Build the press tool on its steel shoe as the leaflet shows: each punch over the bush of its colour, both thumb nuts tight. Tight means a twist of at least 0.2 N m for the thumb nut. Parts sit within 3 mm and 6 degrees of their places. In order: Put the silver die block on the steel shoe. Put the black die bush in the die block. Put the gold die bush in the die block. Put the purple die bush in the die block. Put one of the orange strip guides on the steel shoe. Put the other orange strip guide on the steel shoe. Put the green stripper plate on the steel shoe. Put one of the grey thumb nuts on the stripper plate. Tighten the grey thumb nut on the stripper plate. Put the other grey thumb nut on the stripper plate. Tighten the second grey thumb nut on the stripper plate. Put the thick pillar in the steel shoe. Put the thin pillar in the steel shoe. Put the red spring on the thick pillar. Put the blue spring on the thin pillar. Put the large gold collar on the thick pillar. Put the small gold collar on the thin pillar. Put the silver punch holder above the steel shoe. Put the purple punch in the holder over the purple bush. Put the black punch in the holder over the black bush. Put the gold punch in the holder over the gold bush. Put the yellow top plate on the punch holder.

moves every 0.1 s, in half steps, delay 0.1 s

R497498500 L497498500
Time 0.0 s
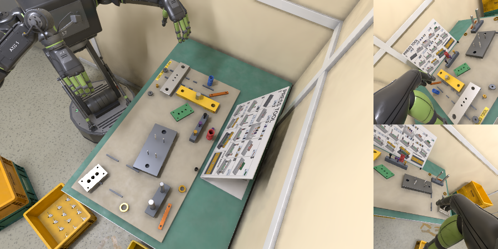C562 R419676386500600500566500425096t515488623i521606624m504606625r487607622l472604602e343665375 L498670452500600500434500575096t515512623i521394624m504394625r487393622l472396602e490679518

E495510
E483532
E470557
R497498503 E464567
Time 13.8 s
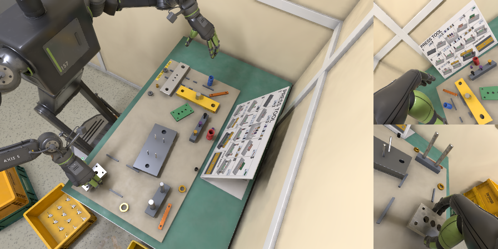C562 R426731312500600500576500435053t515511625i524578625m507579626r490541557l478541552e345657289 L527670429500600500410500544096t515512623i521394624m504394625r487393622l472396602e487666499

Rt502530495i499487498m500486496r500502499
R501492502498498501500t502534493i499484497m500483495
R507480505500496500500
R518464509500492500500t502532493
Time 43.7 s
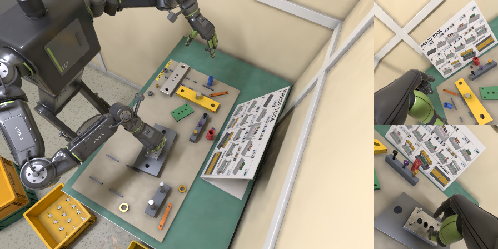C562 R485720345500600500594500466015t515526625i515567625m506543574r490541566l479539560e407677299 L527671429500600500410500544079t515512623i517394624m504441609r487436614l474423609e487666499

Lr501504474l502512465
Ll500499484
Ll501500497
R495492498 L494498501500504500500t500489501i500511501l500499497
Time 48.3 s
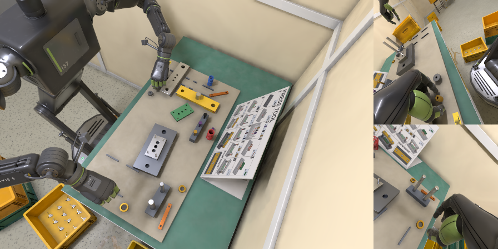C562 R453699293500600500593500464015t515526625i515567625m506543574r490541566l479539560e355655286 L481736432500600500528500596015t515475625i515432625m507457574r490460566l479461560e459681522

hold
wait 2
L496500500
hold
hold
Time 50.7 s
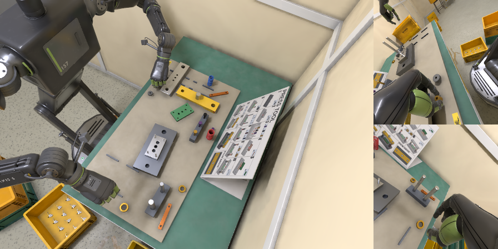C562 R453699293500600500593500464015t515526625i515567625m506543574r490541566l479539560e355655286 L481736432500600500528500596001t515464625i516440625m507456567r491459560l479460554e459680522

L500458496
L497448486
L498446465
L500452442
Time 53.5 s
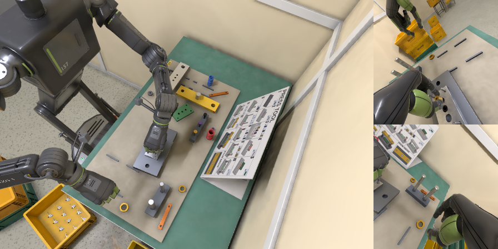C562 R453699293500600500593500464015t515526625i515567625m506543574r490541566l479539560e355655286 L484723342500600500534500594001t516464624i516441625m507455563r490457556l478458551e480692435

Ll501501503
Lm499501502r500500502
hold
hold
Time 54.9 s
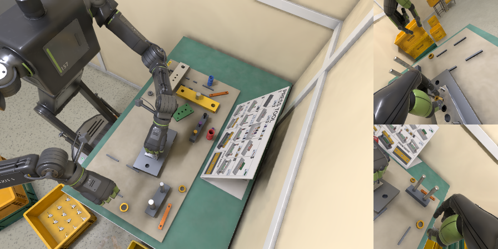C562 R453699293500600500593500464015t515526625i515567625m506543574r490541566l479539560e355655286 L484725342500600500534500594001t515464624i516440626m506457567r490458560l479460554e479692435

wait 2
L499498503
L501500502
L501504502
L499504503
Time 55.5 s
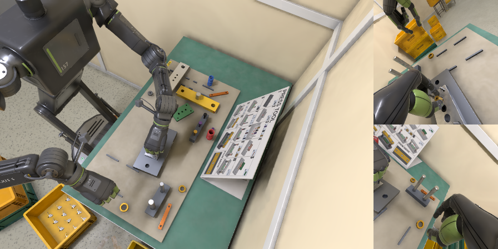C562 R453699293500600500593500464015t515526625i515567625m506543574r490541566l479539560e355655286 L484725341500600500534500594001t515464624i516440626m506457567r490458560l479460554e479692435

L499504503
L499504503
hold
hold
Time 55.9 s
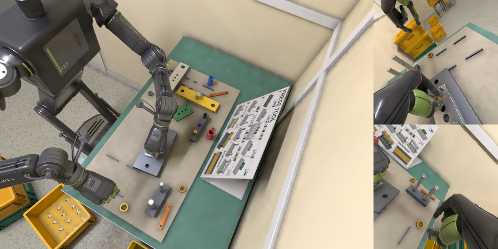C562 R453699293500600500593500464015t515526625i515567625m506543574r490541566l479539560e355655286 L484727341500600500534500594001t515464624i516440626m506457567r490458560l479460554e479693435

hold
Lt500498499i500502499
Lt500499500i500500501
Lt500502500i500498500
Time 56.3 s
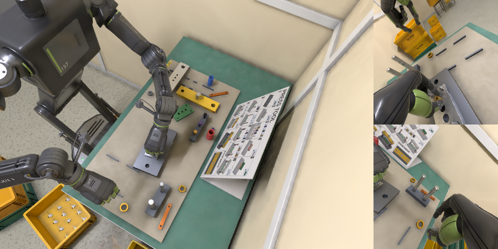C562 R453699293500600500593500464015t515526625i515567625m506543574r490541566l479539560e355655286 L484727341500600500534500594001t515465624i516440626m506456567r490458560l479460554e479693435

Lt500504500i500496500
Lt500509500i499492499m500500502r500501502l500500501
Li499494500m500499503r500502503l500501502
Lm500499504r500501505l500501504
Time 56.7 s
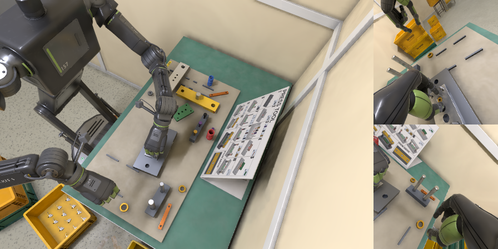C562 R453699293500600500593500464015t515526625i515567625m506543574r490541566l479539560e355655286 L484727341500600500534500594011t515471625i515434626m506456568r490459561l478460555e479693435

Lm500499503r500501503l500501504
Lm500500502r500500502l501501502
Lm500500502r500500502l501500501
Lm500500502l500500501
Lm500500502
hold
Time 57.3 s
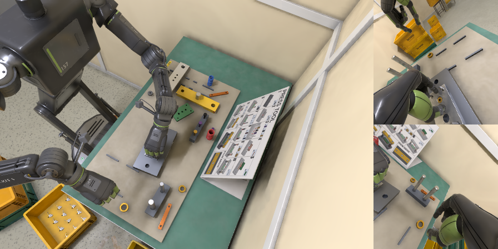C562 R453699293500600500593500464015t515526625i515567625m506543574r490541566l479539560e355655286 L484727341500600500534500594015t515474625i515432626m506456573r490460566l479461559e479693435

hold
L499476503m500500501
L501456502
L502450504500494500500
L504454507500486500500
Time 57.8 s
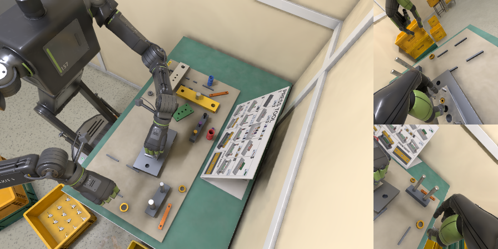C562 R453699293500600500593500464015t515526625i515567625m506543574r490541566l479539560e355655286 L484722341500600500534500594015t515474625i515432626m506456574r490460566l478461560e480691435

L515460513500476500500
L527470518500470500500
L541478524500470500500
L550482529500470500500
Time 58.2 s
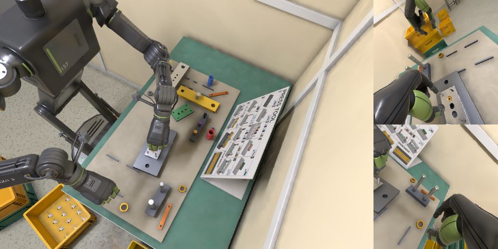C562 R453699293500600500593500464015t515526625i515567625m506543574r490541566l479539560e355655286 L487714343500600500518500598015t515474625i515432626m506456574r490460566l478461560e482689437

L553486532500468500500
L554490533500468500500
L553494532500468500500
L552496532500468500500
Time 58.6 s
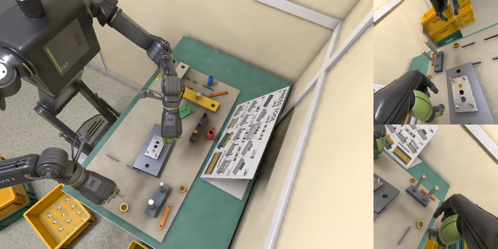C562 R453699293500600500593500464015t515526625i515567625m506543574r490541566l479539560e355655286 L499711350500600500495500600015t515474625i515432626m506456574r490460566l478461560e484689443

L552498532500470500500
L554498533500470500500
L562498534499468498500
L565498537499468498500
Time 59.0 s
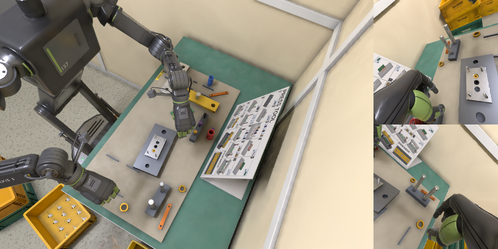C562 R453699293500600500593500464015t515526625i515567625m506543574r490541566l479539560e354655286 L511711356499600500471500596015t515474625i515432626m506456574r490460566l478461560e486689448

L563498538500468500500
L563498538500468500500
L562500536502468499500
L562500536502468499500
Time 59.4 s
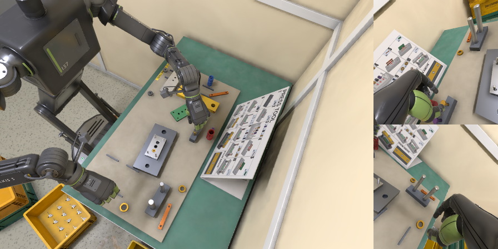C562 R453699293500600500593500464015t515526625i515567625m506543574r490541566l479539560e354655286 L526711364500600499449500586015t515474625i515432626m506456574r490460566l478461560e487688451

L561502533499470498500
L557502530499470498500
L551504526500468500500
L545504523500468500500
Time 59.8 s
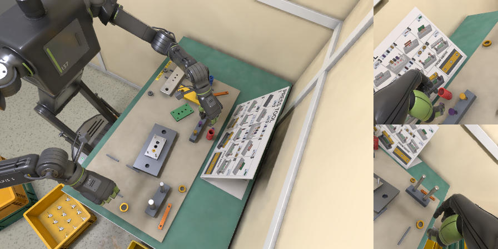C562 R453699293500600500593500464015t515526625i515567625m506543574r490541566l479539560e354655286 L539712371500600500430500571015t515474625i515432626m506456574r490460566l478461560e488686452

L534506514499470498500
L527510509499472498500
L516526505502480499500
L509536505502490499500
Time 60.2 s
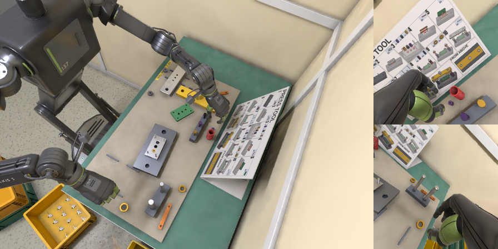C562 R453699293500600500593500464015t515526625i515567625m506543574r490541566l479539560e354655286 L548714374500600500415500553015t515474625i515432626m506456574r490460566l478461560e488685450

L502526504500496500500
hold
hold
hold
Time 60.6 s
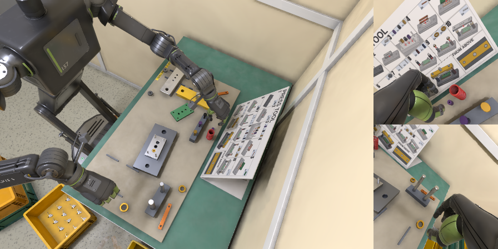C562 R453699293500600500593500464015t515526625i515567625m506543574r490541566l479539560e354655286 L549719374500600500413500549015t515474625i515432626m506456574r490460566l478461560e487687449

L499504503
L502512504
L501520502
L499526503
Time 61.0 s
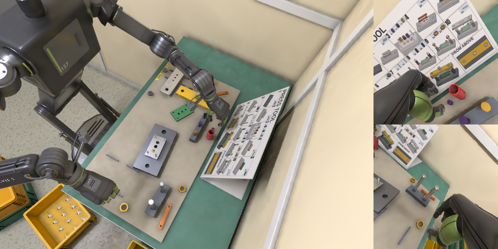C562 R453699293500600500593500464015t515526625i515567625m506543574r490541566l479539560e354655286 L549721374500600500413500549015t515474625i515432626m506456574r490460566l478461560e487687449

L499528503
L500530504
L499528503
L496528502
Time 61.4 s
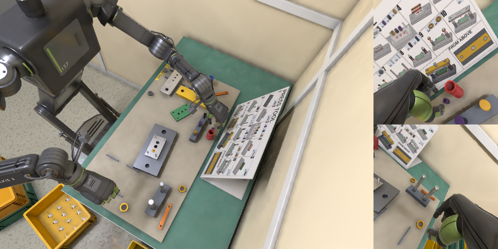C562 R453699293500600500593500464015t515526625i515567625m506543574r490541566l479539560e354655286 L549728374500600500413500549015t515474625i515432626m506456574r490460566l478461560e485689449

L496528502e498506501
L499528503e498504501
L502520504499500498500
L499514503
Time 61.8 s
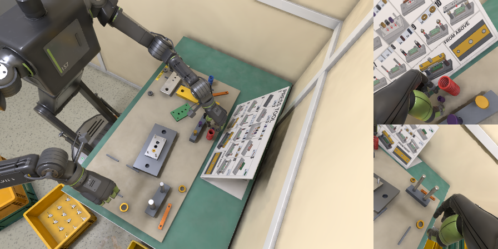C562 R453699293500600500593500464015t515526625i515567625m506543574r490541566l479539560e354655286 L549735374500600500413500549015t515474625i515432626m506456574r490460566l478461560e485691449

L499506503
hold
hold
Lt500494500i501507500
hold
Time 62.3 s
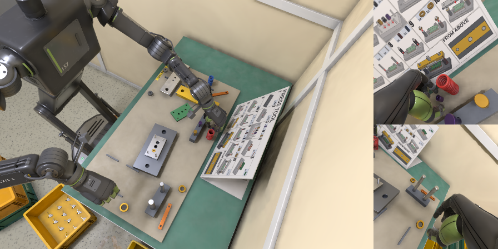C562 R453699293500600500593500464015t515526625i515567625m506543574r490541566l479539560e354655286 L549736374500600500413500549015t515474625i515432626m506456574r490460566l478461560e484692449

Lt500495500i501508500
Lt500495500i500507500
Lt499495500i500507500
Lt499497500
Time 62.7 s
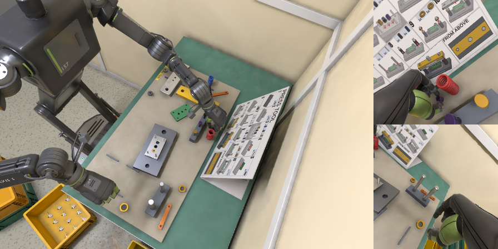C562 R453699293500600500593500464015t515526625i515567625m506543574r490541566l479539560e354655286 L549736374500600500413500549004t515468625i516440626m506456574r490460566l478461560e484692449

Lt500496498i501507497r500500499
Lt501491497i502511496m500500497r500500497l501499498
Lt502489496i502511495
Lt502488496i502511496m500500497r500500497l501500497
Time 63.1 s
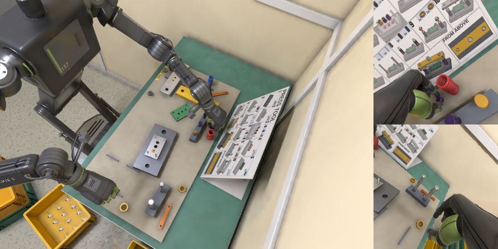C562 R453699293500600500593500464015t515526625i515567625m506543574r490541566l479539560e354655286 L549736374500600500413500549002t515467625i516443626m506456573r490460565l479461559e484692449

Lm500500497r500500497l500500498
Lt501491497i501509497m500500497r500500497l500500498
Lt501494499i501506498m500500497r500500497l500500498
L499494503t501495499i501505499m500500497r500499498l500500498
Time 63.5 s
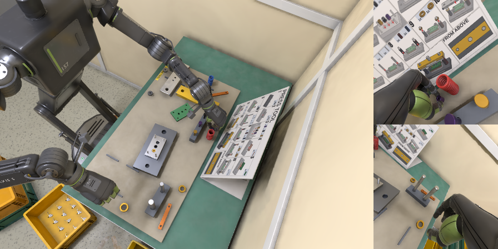C562 R453699293500600500593500464015t515526625i515567625m506543574r490541566l479539560e354655286 L549736374500600500413500549002t515466624i516443626m506456569r490460561l479460556e484692449

L501478502l500499499
L501458502m500500499
L501438502m500500501
L497426504
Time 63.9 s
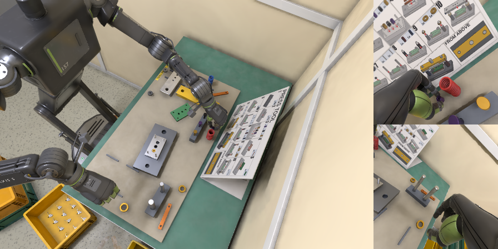C562 R453699293500600500593500464015t515526625i515567625m506543574r490541566l479539560e354655286 L550732374500600500413500549003t515467624i516443626m506456567r490459559l479460554e485691449

L485424501
L469432495
L452458488500498500500t501493499i501507498r500500501
L438484484500496500500t501492498r500499500
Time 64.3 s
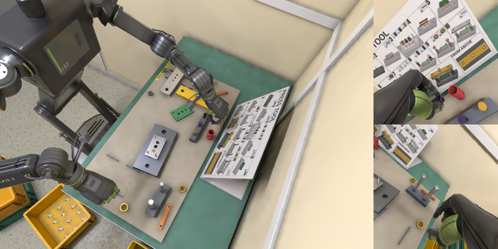C562 R453699293500600500593500464015t515526625i515567625m506543574r490541566l479539560e354655286 L546717373501600500413501549003t515467624i516443626m506456568r490459559l479459554e487687450

L429498479501496502500i501509497m500500499r500499499l500500499
L424498477501494502500t501491497m500500498r500499498
L422496474500494500500t501490497i502511496m500500497r500499498l500499498
L421496470500496500500t501491497i502509497m500500497r500499498e487512478
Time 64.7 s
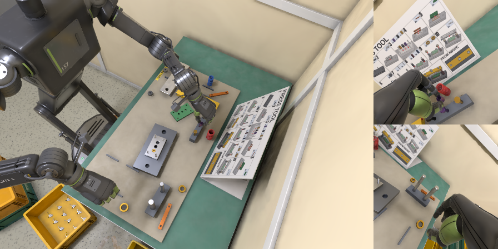C562 R453699293500600500593500464015t515526625i515567625m506543574r490541566l479539560e354655286 L532715368501600500411500545002t515467624i516443626m506456567r490458559l478459553e484691448

L422494469500494500500t501490497i502510497l500499498
L420496468501494502500t501489497i501511496m500499498
L421500470501496502500t501491498i501510497r499500499
L421500470500496500500t501492498i501508497
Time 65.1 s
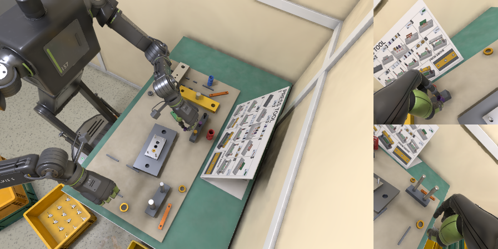C562 R453699293500600500593500464015t515526625i515567625m506543574r490541566l479539560e354655286 L514714361501600500409501542002t515466624i516443626m506455564r490457557l478458551e481694442

L422500474500494500500t501492498i501507498
L426502476t501494498i501505498m500501502r500500501l501501501
L429514477500498500500m500501503r500501502l501501502
L434530479m500501503r500501503l501501503
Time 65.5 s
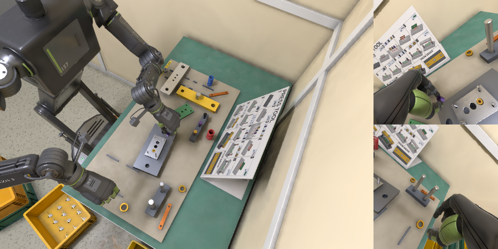C562 R453699293500600500593500464015t515526625i515567625m506543574r490541566l479539560e355655286 L497715355501600500408501538002t515466624i516443626m506455563r490457556l478458551e475697435

L458536487t501495499m500501502
L486534498
L497520504
hold
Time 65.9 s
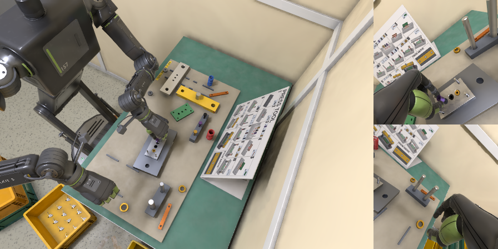C562 R452699293500600500593500464015t515526625i515567625m506543574r490541566l479539560e355655286 L488722351501600500408501538002t516467624i516443626m507456567r490458559l479459554e470702433

hold
L499498503
hold
L499502503e504494500
L498506501
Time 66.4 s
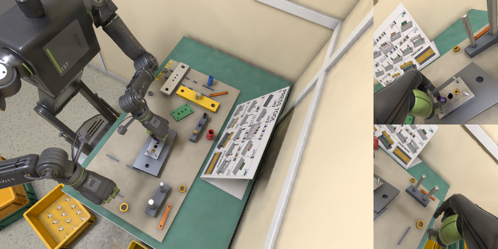C562 R453699293500600500593500464015t515526625i515567625m506543574r490541566l479539560e355655286 L488723351501600500408501538002t516467625i516443626m507456567r490458559l479459554e470702433

L498506501
L499506503
L499502503
hold
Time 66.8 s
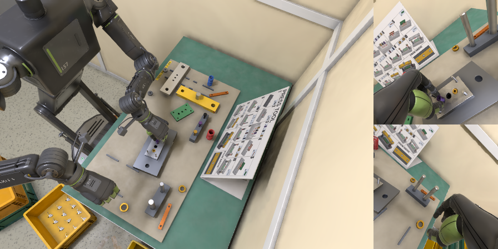C562 R453699293500600500593500464015t515526625i515567625m506543574r490541566l479539560e355655286 L488725351501600500408501538002t516467625i516443626m507456567r490458559l479459554e470702434

hold
L500498504
hold
hold
hold
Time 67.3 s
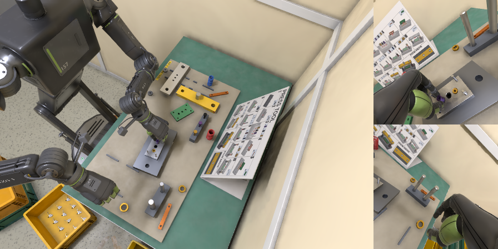C562 R453699293500600500593500464015t515526625i515567625m506543574r490541566l479539560e355655286 L488725351501600500408501538002t516467625i516443626m507456567r490458559l479459554e470702434

L500502504
L500504504
L499504503
L501504502
hold
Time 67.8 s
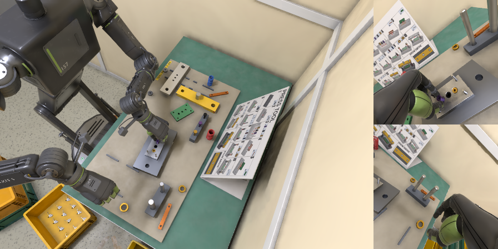C562 R453699293500600500593500464015t515526625i515567625m506543574r490541566l479539560e355655286 L488726352501600500408501538002t516467625i516443626m507456567r490458559l479459554e470702434

L499502503
hold
Lt500493498m500500501r500500501
Lt501492498i501507499
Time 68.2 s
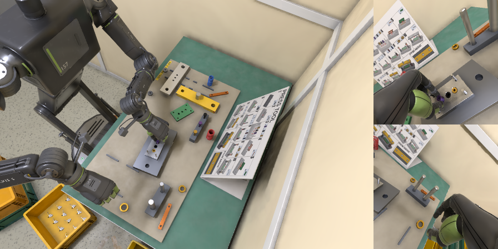C562 R453699293500600500593500464015t515526625i515567625m506543574r490541566l479539560e355655286 L488727351501600500408501538002t516467625i516443626m507456567r490458559l479459554e470702434

Lt501491497i501508498m500499499r500500499l500500499
Lt501493498i501506498
Lt500498499i500502499m500500499r500500499l500500499
Lt500501500i500498500m500501501r500500501l500500501
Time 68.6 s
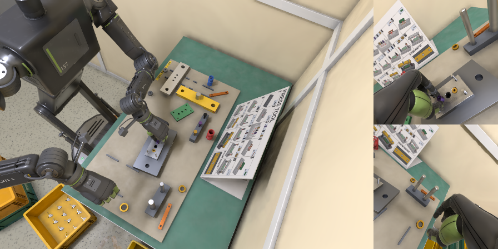C562 R453699293500600500593500464015t515526625i515567625m506543574r490541566l479539560e355655286 L488727351501600500408501538002t515467624i516444626m507456566r490458559l478459553e470702434

Lt500503500i500496500
Lt500504500i499494500
Lt500508500i499488500m500500502r500500502l501501502
Lt500509500i499487500m500501504r500502503l501502503
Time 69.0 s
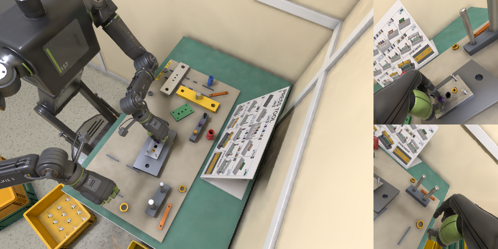C562 R453699293500600500593500464015t515526625i515567625m506543574r490541566l479539560e355655286 L488727351501600500408501538005t515469624i516442625m507456567r490458560l478459554e470702434

Lt500508500i499489499r500501504
Li499493499m500501503r500501503l500500502
Lt500500501i500499500m500499504r500500503l500500503
Lt500495500i500503500m500499502r500500501l500500502
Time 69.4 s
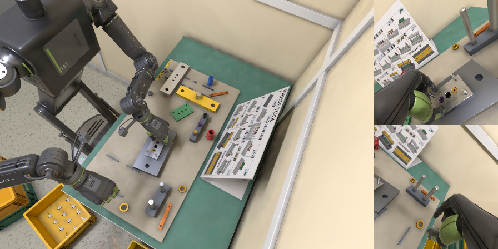C562 R453699293500600500593500464015t515526625i515567625m506543574r490541566l479539560e355655286 L488727351501600500408501538018t515477624i515428624m507458571r490460564l479461557e470702434

Lt500490498i501509499m500499498r500499498l500499499
Lt500489498i501510499m500500497r500500497l501500497
Li501507499m500500497r500500497l501499497
Lt501495499i501504499m500500497r500500497l501499498
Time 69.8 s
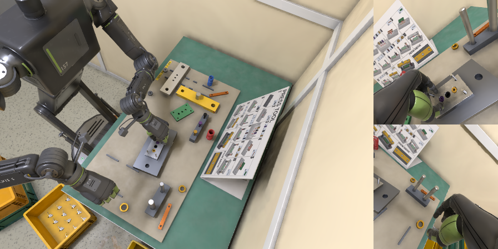C562 R453699293500600500593500464015t515526625i515567625m506543574r490541566l479539560e355655286 L488727352501600500408500538007t515469623i516435624m507457571r490459563l479461557e470703434

L499496503t500498500m500500497r500500497l500500498
L499482503t500509502i499494502m500500502r500500502l500500502
L499466503t499509502i498494502
L499454503500502500500l500500502
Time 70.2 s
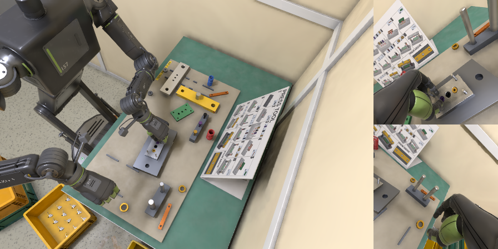C562 R453699293500600500593500464015t515526625i515567625m506543574r490541566l479539560e355655286 L488726352501600500407501538004t515467623i516438624m507457569r490460561l479460555e470702434

L501448506500504500500m499500502r500500502l500500502
L511448513500510500500t500501500m499500502r500500502
L522454522500518500500m500500502r500500502e538470523
L539462534500520500500m500499502l500501501e558456545
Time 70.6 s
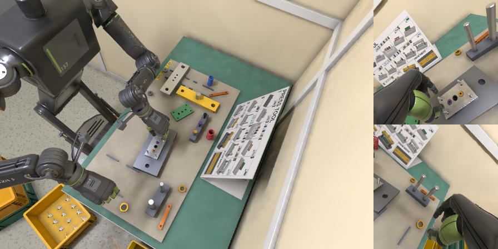C562 R453699293500600500593500464015t515526625i515567625m506543574r490541566l479539560e355655286 L489716352501600500409501542013t515473624i515433625m506457572r490460565l479460559e473699433

L552468541499520503500e560452558
L548480539499516503500e541466551
L537486529500510500500
L519494515500506500500
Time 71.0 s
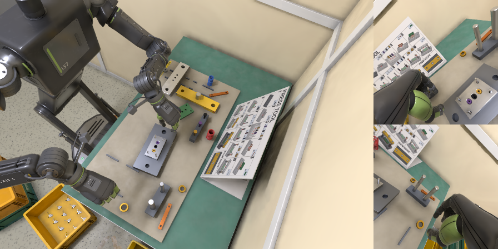C562 R453699293500600500593500464015t515526625i515567625m506543574r490541566l479539560e355655286 L499709360500600500416500554014t515474624i515433625m506456574r490460566l479461560e484690444

hold
L499498503
hold
hold
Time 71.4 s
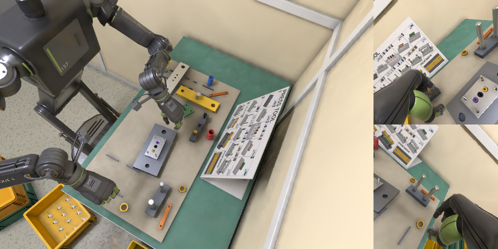C562 R452699293500600500593500464015t515526625i515567625m506543574r490541566l479539560e354655286 L502709361500600500417500556014t515474624i515433625m506456574r490460566l479461560e485689447

R500496504 Lt500504501i500494501
Lt500514502i499484502
Lt500527501i499472501
Lt501530499i500471498
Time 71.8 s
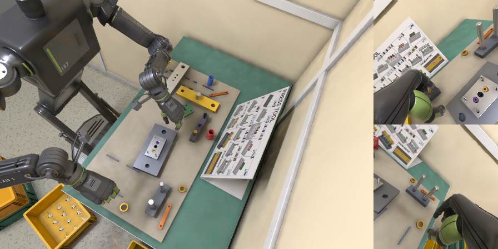C562 R453699293500600500593500464015t515526625i515567625m506543574r490541566l479539560e355655286 L502709362500600500417500556023t515479625i515425627m506456574r490460566l479461560e485689447

Lt501521498i501480497
Lt500513497i501490497
hold
hold
